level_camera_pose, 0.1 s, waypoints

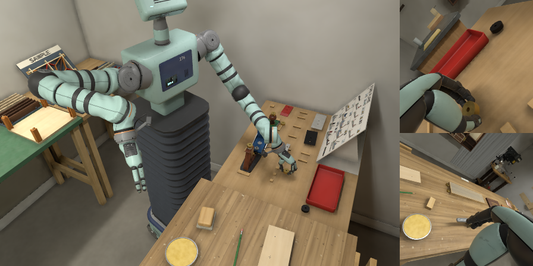R -209 662 614, 1 100 0, 29 0 -96, 81, tips 13 -10 103, 18 89 104, 3 90 105. L 358 1056 984, 0 100 0, -88 0 48, 18, tips 13 -24 104, 20 -54 105, 5 -56 105. Base. Camera 1081, -3 63 77, 100 5 0
R448665403501600500529500404081t500500500i500500500m500500500 L590764496500600500412500548018t500500500i500500500m500500500 B500500500

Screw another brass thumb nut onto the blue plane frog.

R448665404 L588760498500600500413500549004t502485496i499507498m500506497 B500499500
